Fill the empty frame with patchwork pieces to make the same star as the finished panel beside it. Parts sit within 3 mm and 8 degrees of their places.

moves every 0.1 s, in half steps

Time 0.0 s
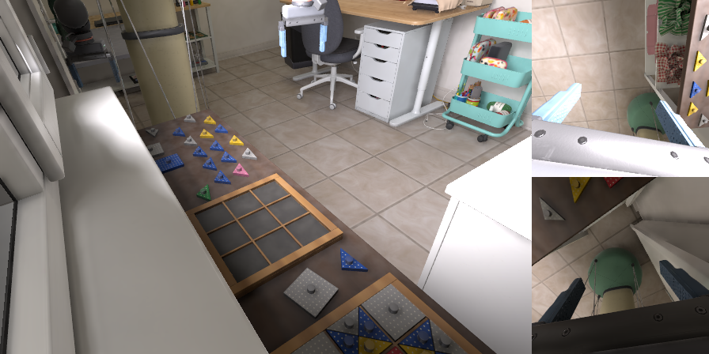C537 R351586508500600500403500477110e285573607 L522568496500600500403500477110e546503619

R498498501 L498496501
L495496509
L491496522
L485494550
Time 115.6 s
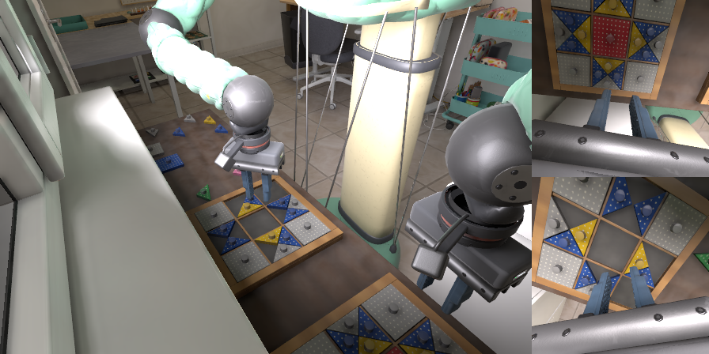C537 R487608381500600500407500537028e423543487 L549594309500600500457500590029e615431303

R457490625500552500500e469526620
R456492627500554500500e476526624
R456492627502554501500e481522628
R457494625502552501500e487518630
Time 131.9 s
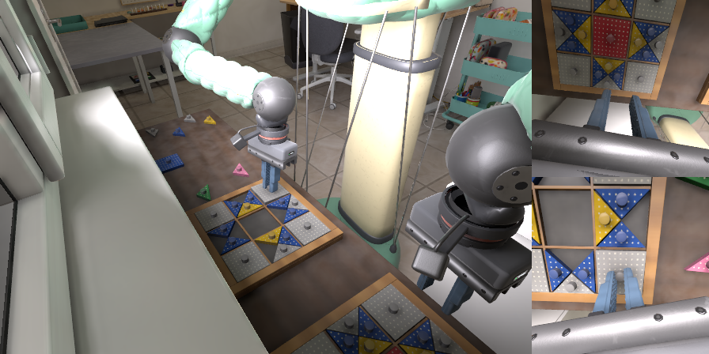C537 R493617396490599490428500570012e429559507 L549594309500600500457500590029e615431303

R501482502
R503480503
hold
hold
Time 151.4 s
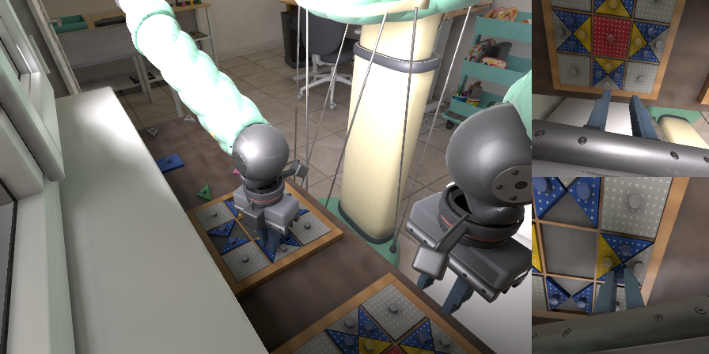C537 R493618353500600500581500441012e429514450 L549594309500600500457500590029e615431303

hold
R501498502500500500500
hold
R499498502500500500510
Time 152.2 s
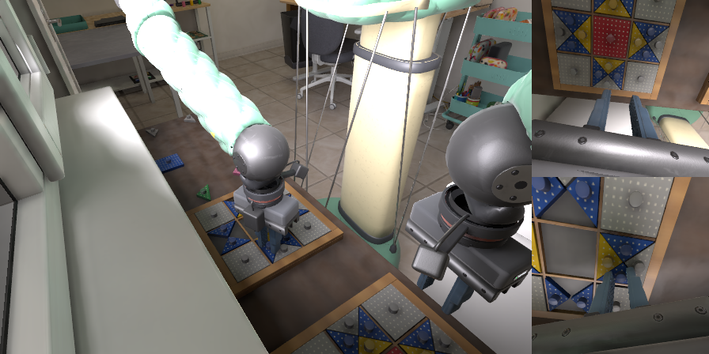C537 R493619352500600499581500441019e429514450 L549594309500600500457500590029e615431303

R501496502
R501492502
R501486502
R498476508500504500500
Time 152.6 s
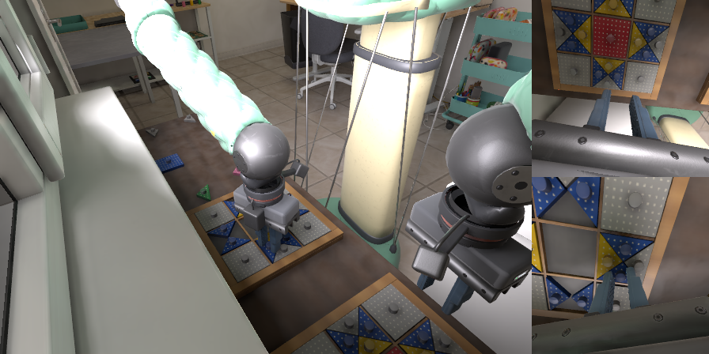C537 R493618352500600499581500441019e428513450 L549594309500600500457500590029e615431303

R494464521500512500500
R485460544500524500509
R472462575500542500500
R464470600500558500500e441498572
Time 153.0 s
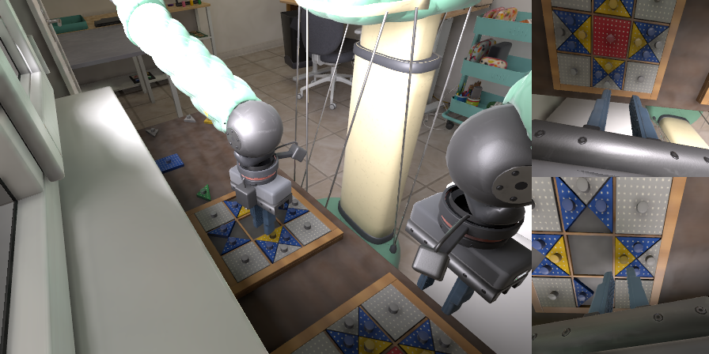C537 R490611361499600499569500428020e421511458 L549594309500600500457499590029e615431303

R457476617500570500500
R455484624501574498500
R455490624501576498500
R455490624502576501500
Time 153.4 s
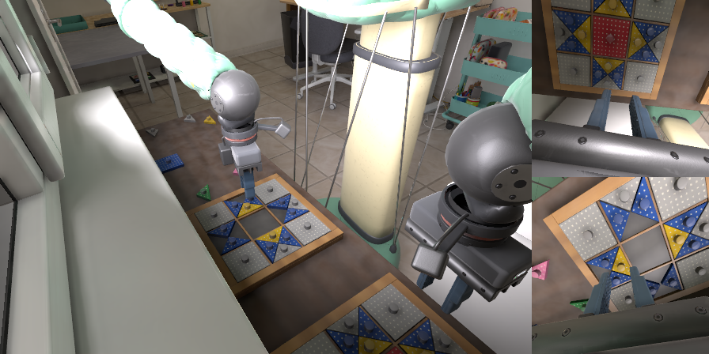C537 R481607386500600499524499403028e407513481 L549594309500600500457500590029e615431303

R454490626502578501500e457522623
R454492626502576501500e462520629
R454494626501576498500e471522633
R455496624501574498500
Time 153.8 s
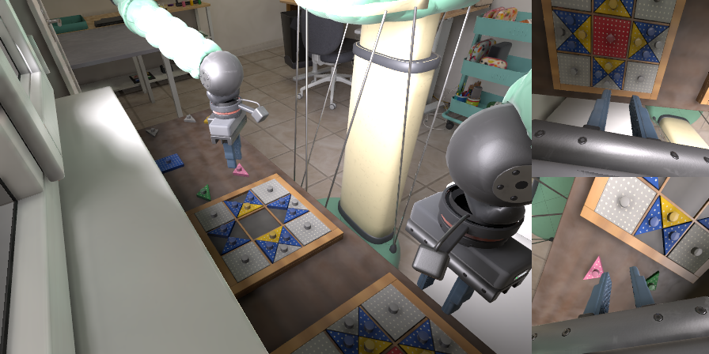C537 R471606412500600499469499405028e399517510 L549594309500600500457500590029e615431303

R453496626502576501500
R457500623502574501500
R457502623500576500500
R455502624500576500500
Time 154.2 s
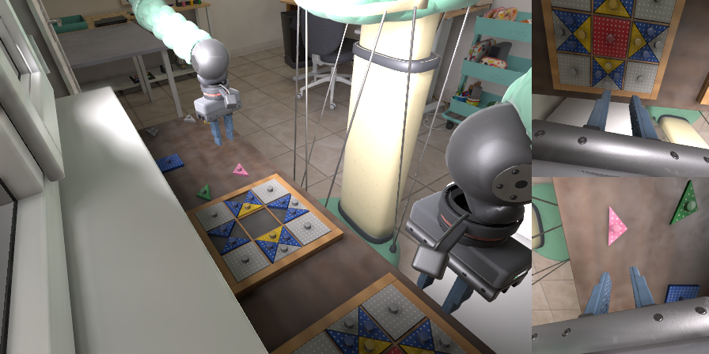C537 R462606438500600500423500436028e398522543 L549594309500600500457500590029e615431303

R455504624500576500500e518502651
R453504626500576500500e526494652
R456506622500574500500e534490646
R455510624502574501500e543488644
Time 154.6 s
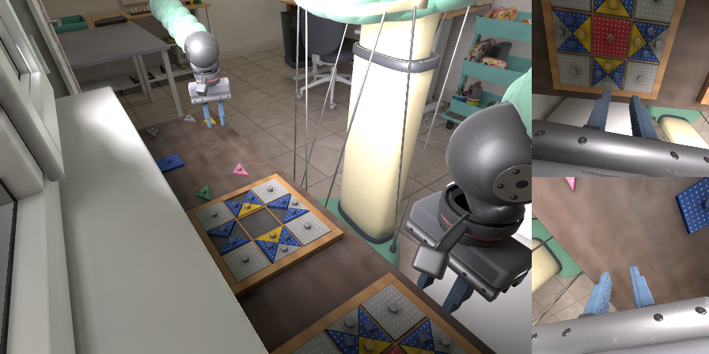C537 R452607464500600499401500486028e404521577 L549594309500600500457500590029e615431303

R455516624502574501500e549482639
R456520621500574500500e551474632
R457526619500572500500e554470622
R460528609500566500500e552470605
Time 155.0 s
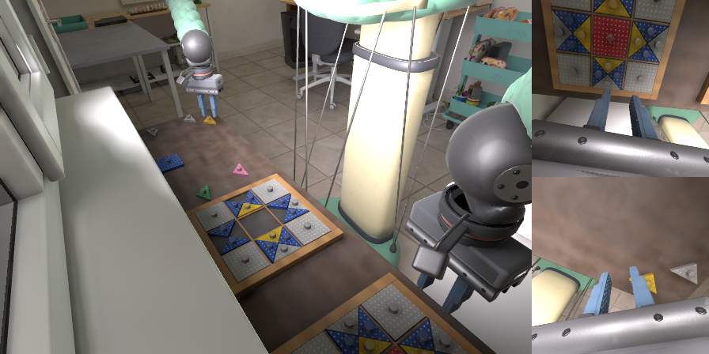C537 R444610486500600500405500533028e416516606 L549594309500600500457500590029e615431303

R469526585500550500500e541476575
R479520556500534500500e525486543
R492512527500516500500
R500506508
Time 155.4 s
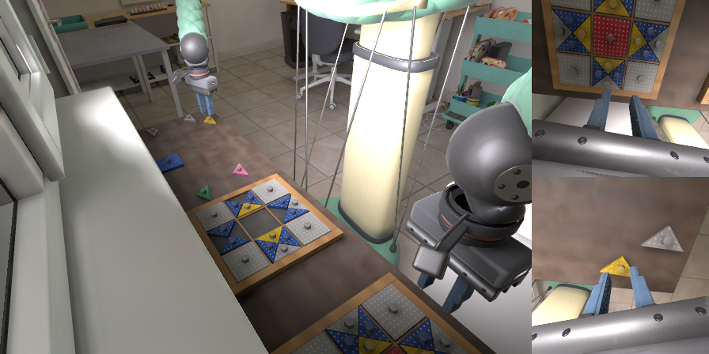C537 R439616502500600500421500562028e423512617 L549594309500600500457500590029e615432303

hold
hold
hold
R501506504
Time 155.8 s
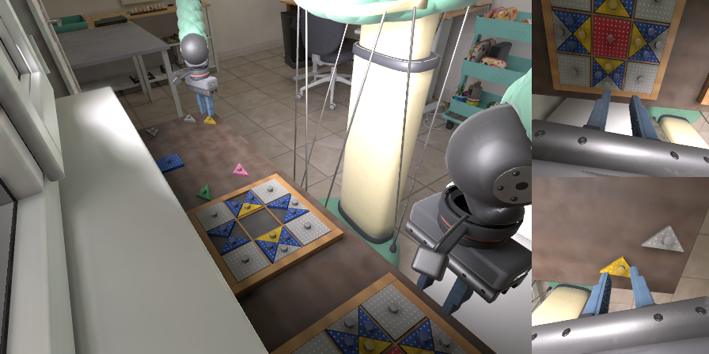C537 R439616502500600500421500562028e423512617 L549594309500600500457500590029e615431303

R501516504
R501520502
R499518502
R499514502
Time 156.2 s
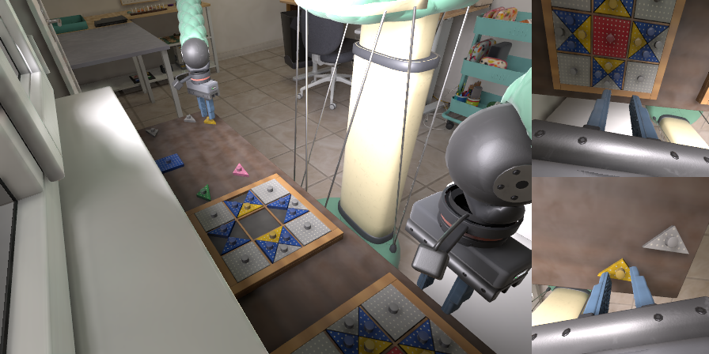C537 R439619502500600500421500562028e423514617 L549594309500600500457500590029e615431303

R502510501
hold
R501500502
R501498502500500500472
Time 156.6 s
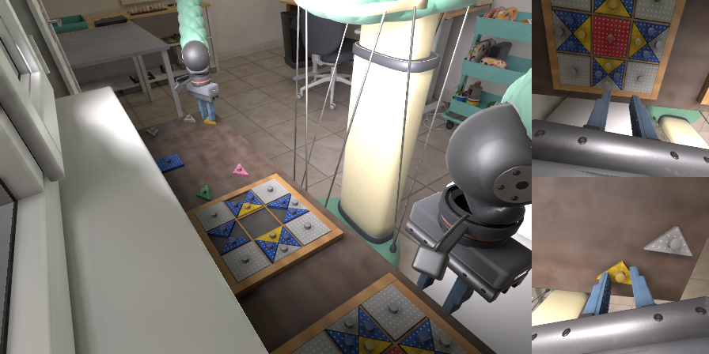C537 R439622502500600500421500562028e423515616 L549594309500600500457500590029e615431303

R501498502
hold
hold
hold
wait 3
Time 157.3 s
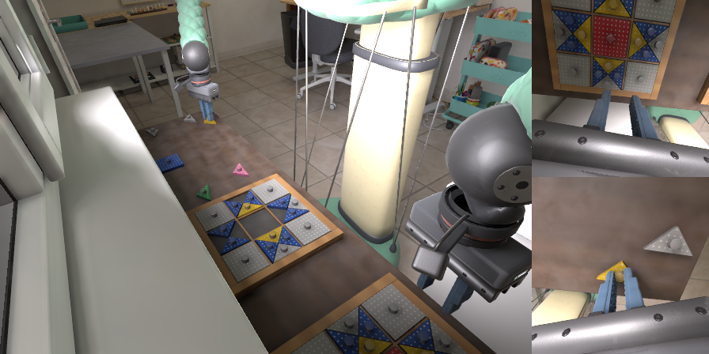C537 R439621502500600500421500562012e423515616 L549594309500600500457500590029e615431303

R499484502
R500470500
R506454487
R511444470
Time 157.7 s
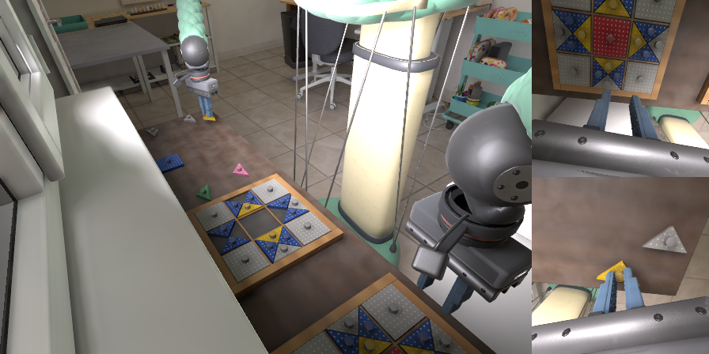C537 R439616501500600500421500562012e423513617 L549594309500600500457500590029e615431303

R519444437e466512446
R525454407e455532412
R532468384500498500500e454552386
R536480377e458558373
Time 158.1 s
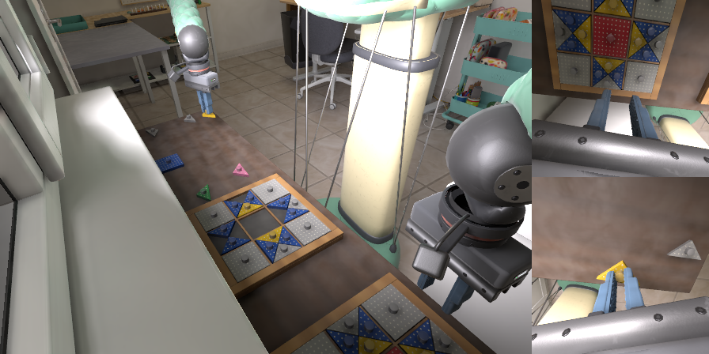C537 R444607483500600500421500561012e415519601 L549594309500600500457500590029e615432303

R537488375500498500500e464558366
R537490375e470554362
R539490376498498499500e477550358
R537490373
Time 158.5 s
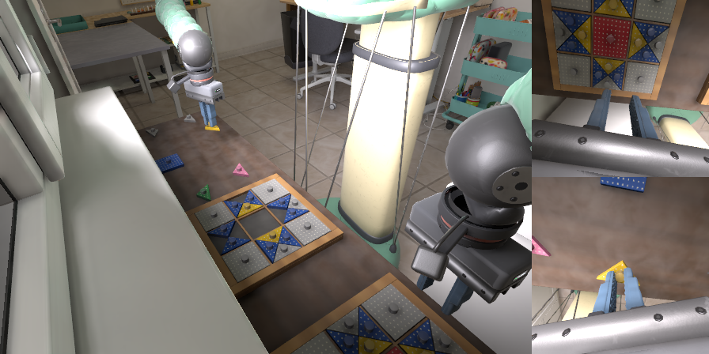C537 R451605456501600501420500560012e408530573 L549594309500600500457500590029e615431303

R537492373498498499500
R537496373500498500500
R537498375499498502500e507530356
R537498373e511522357
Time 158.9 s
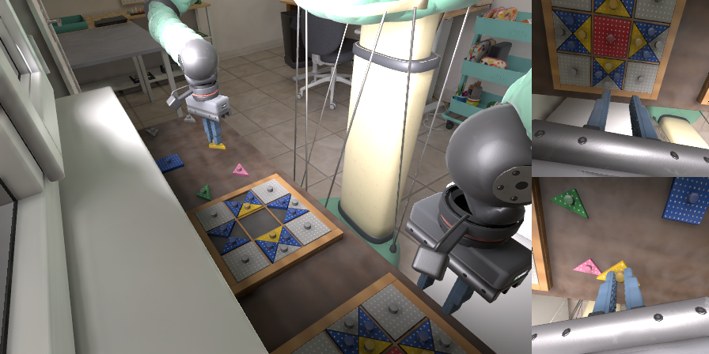C537 R457604432501600501420500559012e408539544 L549594309500600500457500590029e615431303

R536500377498498499500e517520363
R537502375e525520366
R536502377498498499500
R536504377
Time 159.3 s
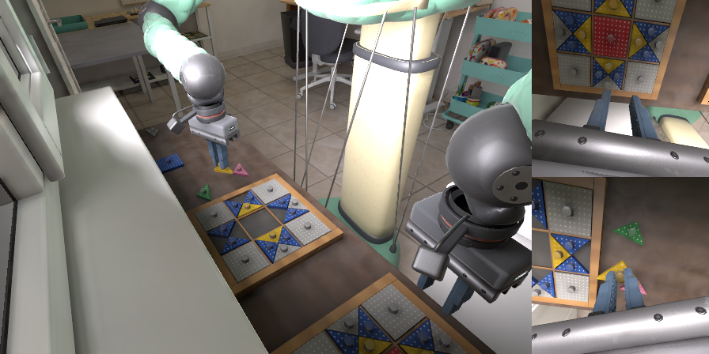C537 R465605402501600501419500558012e412543516 L549594309500600500457500590029e615431303

R537510375499498502500
R536514377499498502500e551504371
R534518383e552502380
R528522398498498499500e551502398
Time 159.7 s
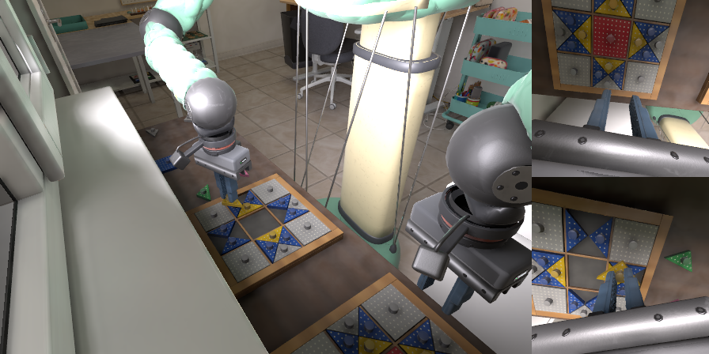C537 R472608378500600501418500557012e422544491 L549594309500600500457500590029e615431303

R522520425
R513514456
R505510483
hold
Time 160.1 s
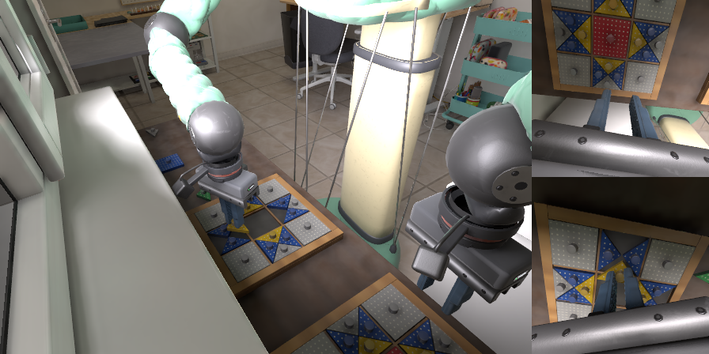C537 R476613363501600501418500557012e428545480 L549594309500600500457500590029e614431303

hold
hold
hold
R502510501
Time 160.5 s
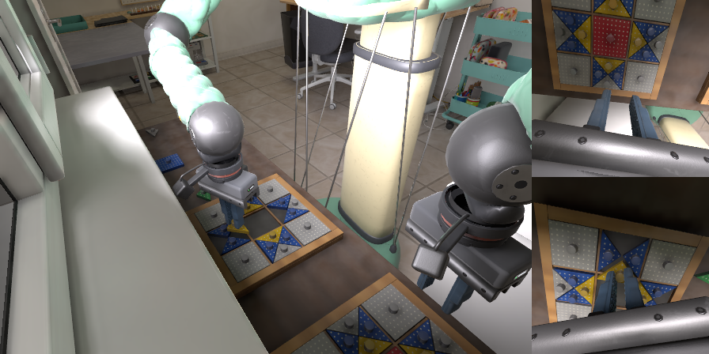C537 R476613364501600501418500557012e428545480 L549594309500600500457500590029e615431303

R501518502
R501522502
R501516502
R503510503
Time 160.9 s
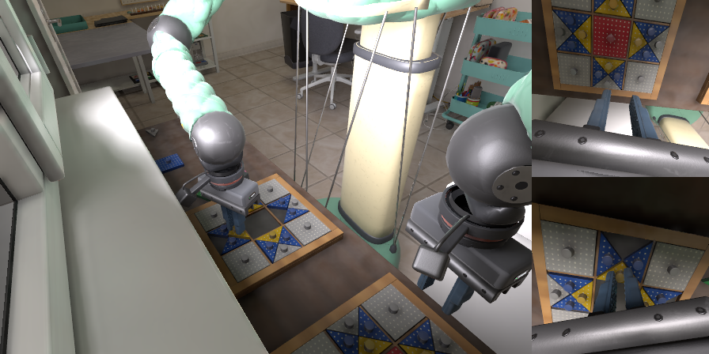C537 R476617363501600501418500557012e430547480 L549594309500600500457500590029e615431303

R503504503
R501502502
R501500502
R501500502
hold
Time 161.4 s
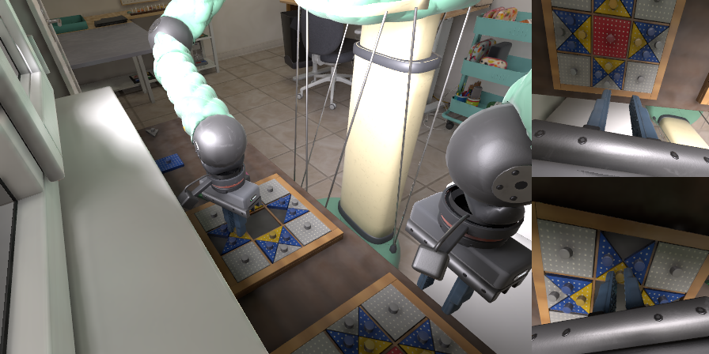C537 R476619363501600501418500557012e430548481 L549594309500600500457500590029e615431303

hold
R501496502
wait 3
R501498502500500500510
R501498502500500500507
hold
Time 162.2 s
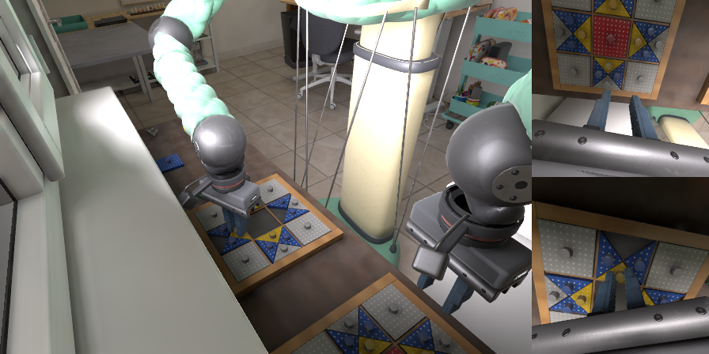C537 R476619363501600501418500557014e430548480 L549594309500600500457500590029e615431303

hold
hold
R499496504
R499492504
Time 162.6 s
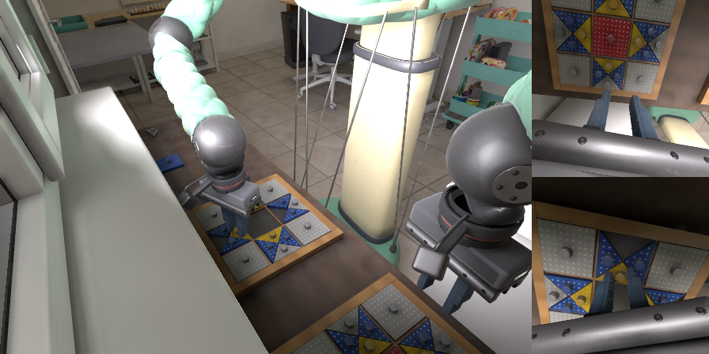C537 R476619364501600501418500557019e430548481 L549594309500600500457500590029e615431303

R499484502
R498476506
R490466520
R476462539500500500509
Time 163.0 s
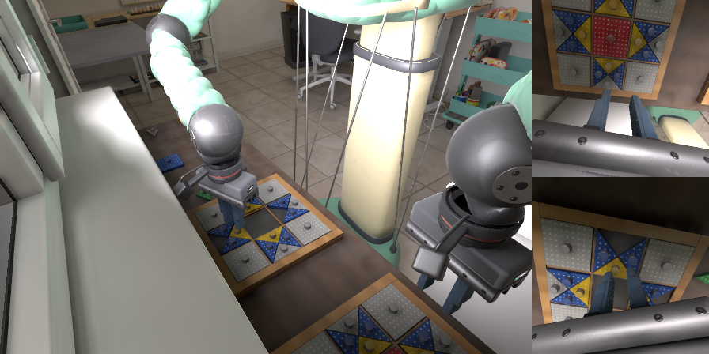C537 R475614365501600501418500557019e428546482 L549594309500600500457500590029e614431303

R457464567
R440470589500502500500e448484578
R427476606e443480596
R424482609500502500500e447482603
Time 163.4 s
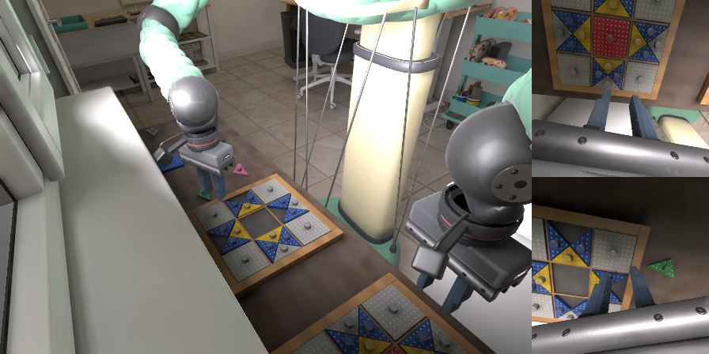C537 R461608385501600500418500557028e417543500 L549594309500600500457500590029e615431303

R425488611500502500500e454484605
R428490610e460480607
R425492613e465476613
R426494610500502500500e472476609
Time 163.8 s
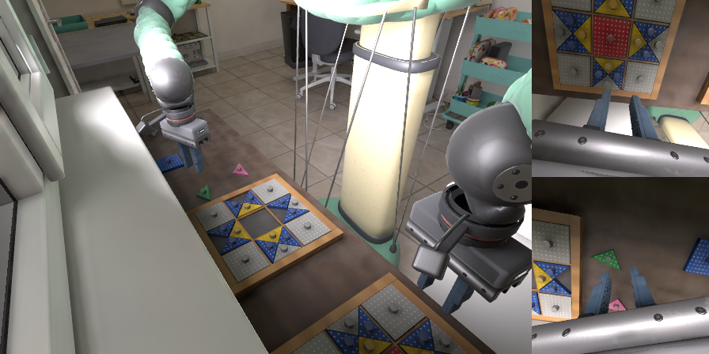C537 R446606408501600500419500558028e408539525 L549594309500600500457500590029e615431303

R424496611e475472612
R423496613502502501500e482470611
R423496613502502501500e486468611
R423498613500502500500e492466610
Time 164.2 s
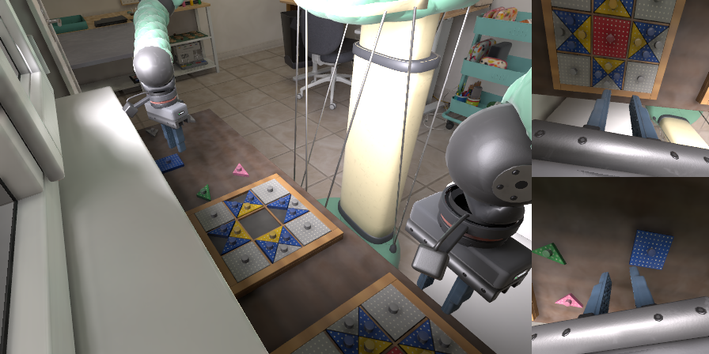C537 R430606432500600500420500560028e404532551 L549594309500600500457500590029e615431303

R426500610500502500500e498464606
R425502613e502462605
R426506610500502500500e506462600
R424510611e511462597
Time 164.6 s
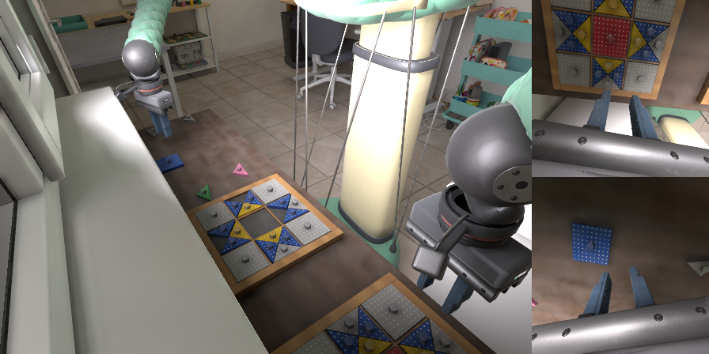C537 R414607455500600500420500561028e405524575 L549594309500600500457500590029e615431303

R424514611499502502500e515464590
R425520611e519466585
R429526608500502500500
R434526597
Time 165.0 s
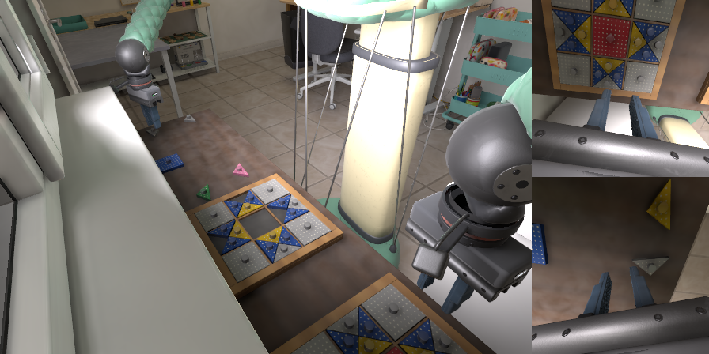C537 R399612477500600500421500561028e410516595 L549594309500600500457500590029e615431303

R451526575500502500500
R466520551
R486512525
R495504509
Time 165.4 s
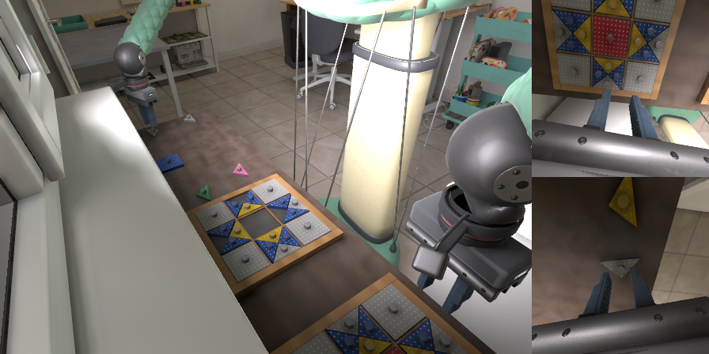C537 R393616486500600500422500562028e413514602 L549594309500600500457500590029e615431303

hold
hold
hold
R501506504
R501516504
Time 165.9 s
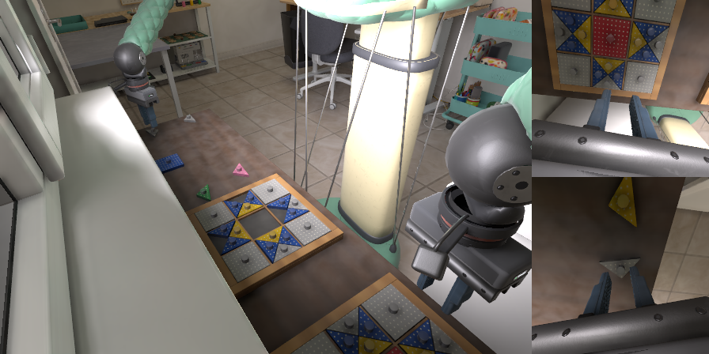C537 R393616487500600500422500562028e413514602 L549594309500600500457500590029e615431303

R501522502
R502520501
R501514502
R499508502
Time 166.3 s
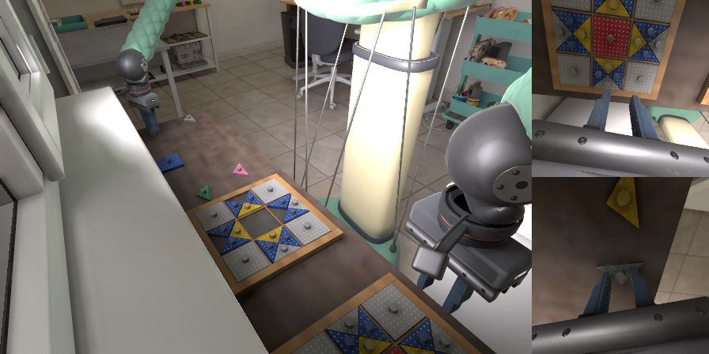C537 R393621487500600500422500562028e414517601 L549594309500600500457500590029e615431303

hold
hold
R501498502500500500472
hold
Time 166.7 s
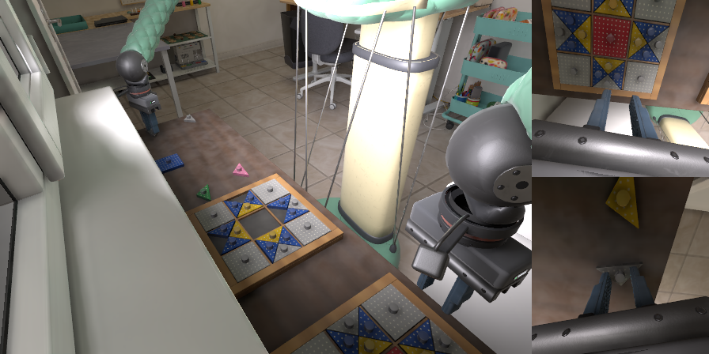C537 R393622487500600500422500562028e414517601 L549594309500600500457500590029e615431303

hold
hold
hold
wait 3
R501484502
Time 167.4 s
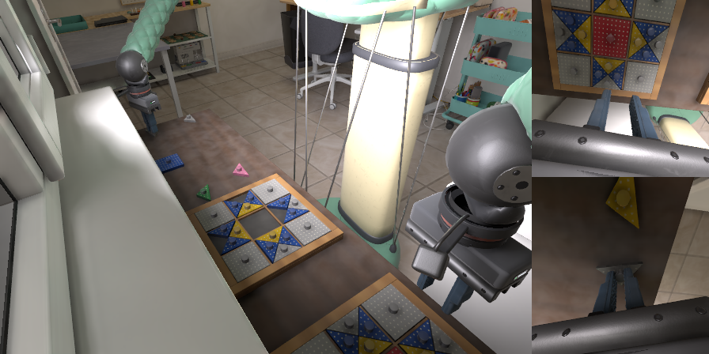C537 R393622487500600500422500562012e414517601 L549594309500600500457500590029e615431303

R502470499e491486495
R507452490
R518442474500502500500
R534444449
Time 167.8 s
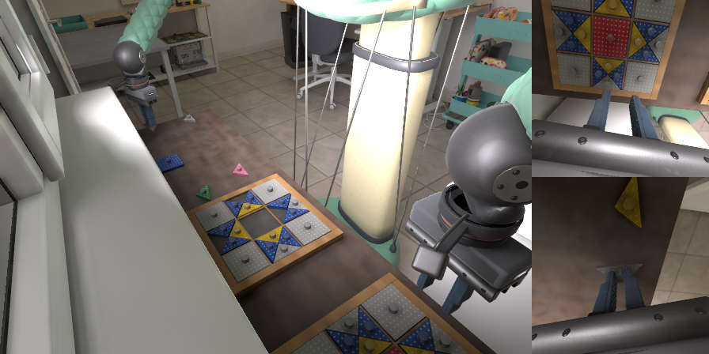C537 R394613484500600500422500563012e412514601 L549594309500600500457500590029e615431303

R547454424500504500500
R557470406500506500500e472530417
R564482396500506500500e472536404
R565488394500504500500e476540397
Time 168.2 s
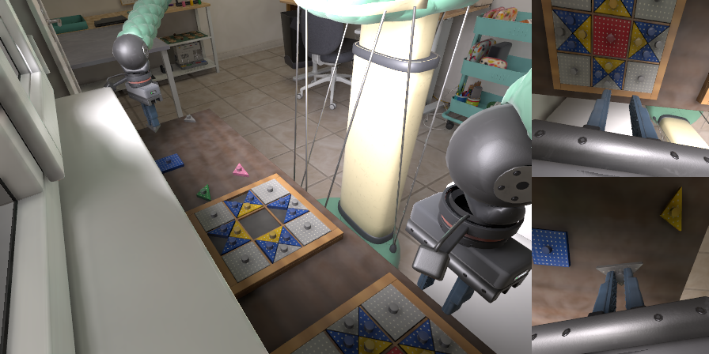C537 R405606465500600500424500565012e407519587 L549594309500600500457500590029e615431303

R564488396500504500500e483542395
R563490398498506499500e488540392
R566492396498506499500e492540387
R567492395500506500500e495540382
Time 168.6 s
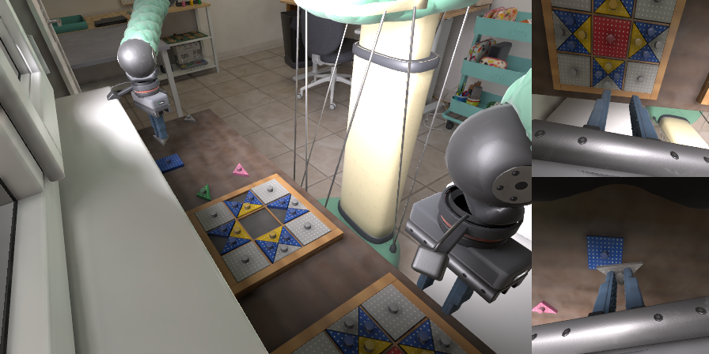C537 R417605445500600500426500568012e404527566 L549594309500600500457500590029e614431303

R567492395500506500500e500538379
R564496396e506534381
R565498394498504499500e513534379
R564498396498506499500e519532380
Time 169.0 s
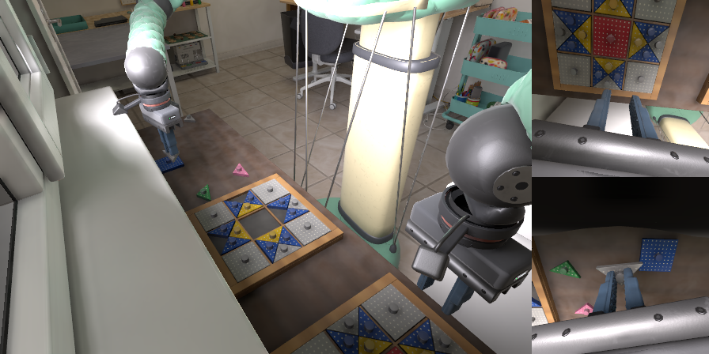C537 R430604422500600501429500570012e405534542 L549594309500600500457500590029e614431303

R567498395498506499500e524530376
R564500396499506502500e530528377
R563504398499506502500e536526379
R563504398500506500500e539522380
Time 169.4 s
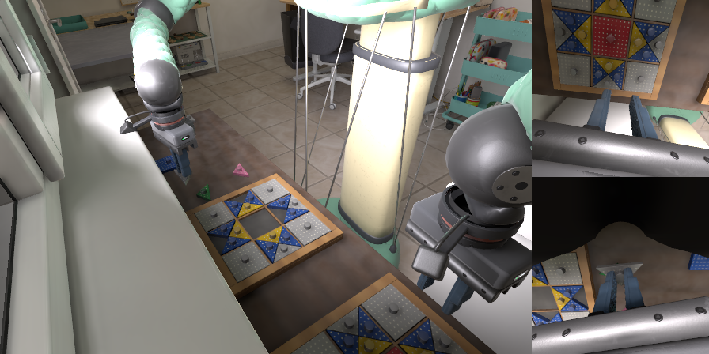C537 R445605396500600501433500574012e410540517 L549594309500600500457500590029e614431303

R567506395e546520378
R567510395498504499500e554518380
R566514396498506499500e559516384
R562518402498506499500e562514389
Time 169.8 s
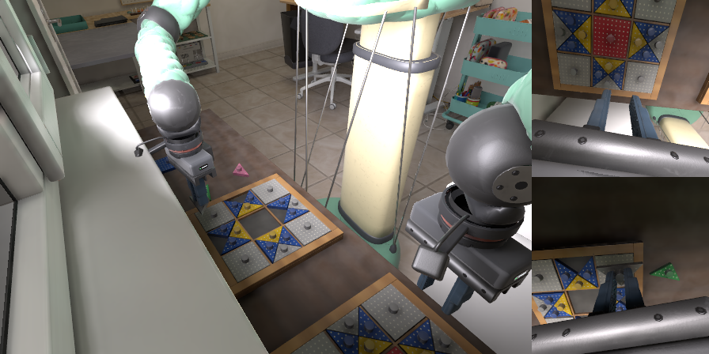C537 R457607376501600501435500576012e420543493 L549594309500600500457500590029e615431303

R555522414498504501500e560510403
R540518437498504501500
R523514463
R508508486
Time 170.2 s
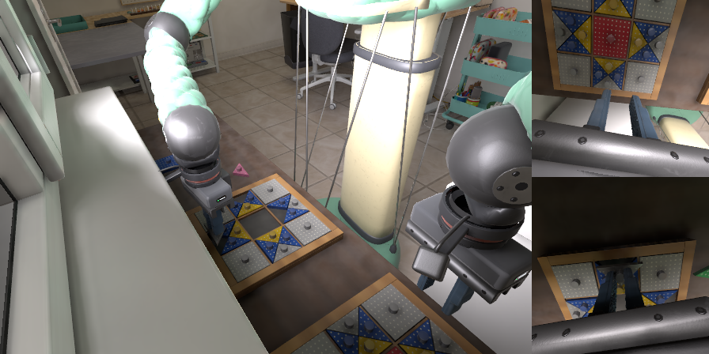C537 R466612359500600500438500578012e429545480 L549594308500600500457500590029e615431303

R503504497500500500500
hold
hold
hold
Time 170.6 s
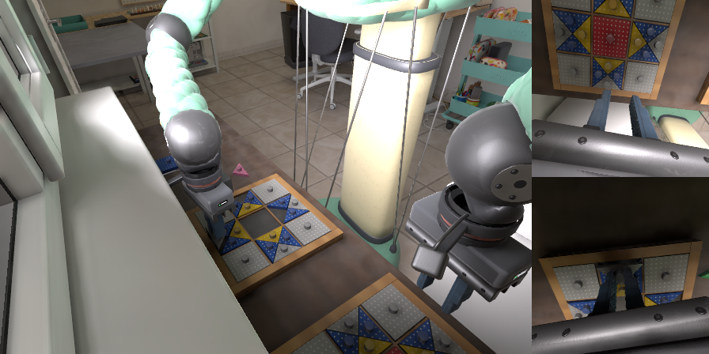C537 R467613358500600500438500578012e430546479 L549594309500600500457500590029e615431303

hold
R503506505
R503516505
R501520504
